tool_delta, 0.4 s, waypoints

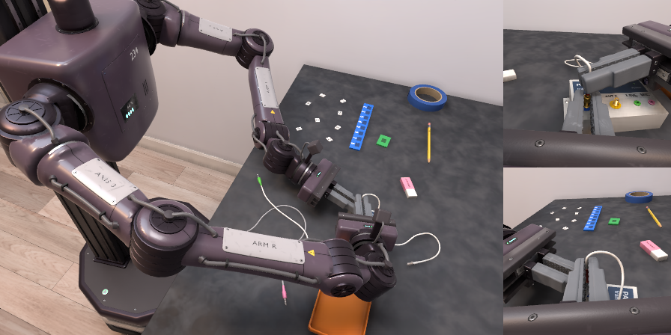R 240 634 488, 17 21 96, 98 0 -17, 4. L 233 661 496, 81 22 -54, -55 0 -83, 8. Camera 706, 0 73 68, 100 0 0

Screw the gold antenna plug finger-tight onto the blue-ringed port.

R500501501500500500498 L501496502430500517492
